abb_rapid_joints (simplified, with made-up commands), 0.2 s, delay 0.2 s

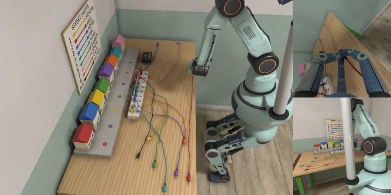R joints -10 22 141 -82 57 -8, 294 -149 870, 10 -81 -57, -6 57 -82, 2, tips 0 -4 143, 11 3 146, -11 3 145. Torso joints 211. Base. Camera 388 1098 1790, 11 -71 -69, -99 -13 -2
MoveAbsJ [-10.2,21.8,140.8,-82.0,57.5,-8.3], v10, fine, tool0;
g_MoveTo 1.8;
Set_thumb [0.0,-4.3,142.7];
Set_index [10.8,2.7,145.6];
Set_middle [-10.9,2.9,145.5];
Set_torso [210.7];
Set_base [0.0,0.0,0.0];

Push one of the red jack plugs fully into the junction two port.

MoveAbsJ [-10.4,22.4,139.9,-81.4,57.8,-8.9], v20, fine, tool0;
g_MoveTo 11.4;
Set_thumb [0.0,5.7,136.7];
Set_index [-16.2,-6.3,126.7];
Set_middle [16.0,-6.4,127.5];
Set_base [10.7,3.5,0.0];
